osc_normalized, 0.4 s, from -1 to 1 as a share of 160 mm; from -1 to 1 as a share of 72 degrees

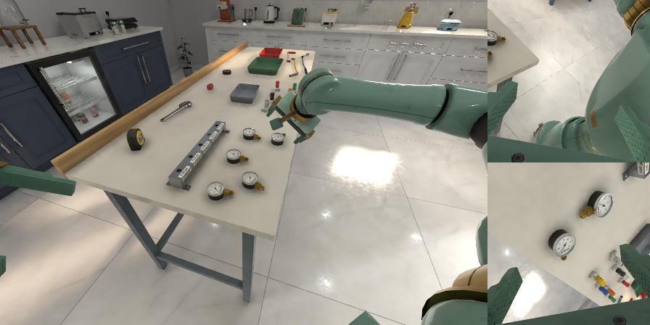R 594 -392 123, 63 -14 -77, 74 42 53, 110. L 388 111 256, -30 -84 -46, -95 22 24, 110. Camera 175 -38 441, 67 -34 -66, -45 -89 0

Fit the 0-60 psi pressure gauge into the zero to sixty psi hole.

[-0.001, -0.001, 0.005, -0.003, -0.005, -0.001, -1.00, 0.003, 0.001, -0.169, 0.000, 0.000, 0.000, -1.00]
